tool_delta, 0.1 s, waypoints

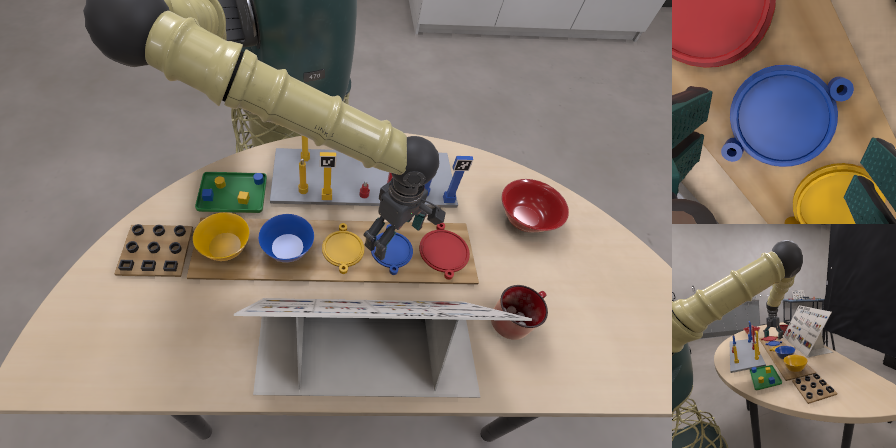R 152 765 521, 0 100 0, -74 0 -67, 104. Camera 827, 3 81 58, 100 -4 0

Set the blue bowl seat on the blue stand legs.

R502498512500501500500
